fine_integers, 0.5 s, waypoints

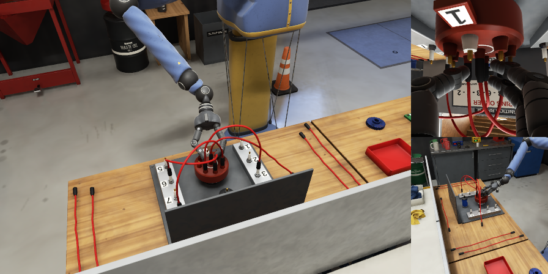R 794 -597 145, 86 -19 -48, 25 96 8, 32, tips 0 -28 177, 15 26 178, -15 26 179. Base. Camera 1611 -833 1003, -72 19 -67, 29 95 -4
79438,-59740,14471,3120,20482,-779,3168,0,-2782,17698,1517,2643,17843,-1517,2629,17854,0,0,0

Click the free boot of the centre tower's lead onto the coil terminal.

77876,-59343,16313,3117,20486,-780,3044,0,-2765,17704,1517,2611,17848,-1517,2597,17866,-5,1,2
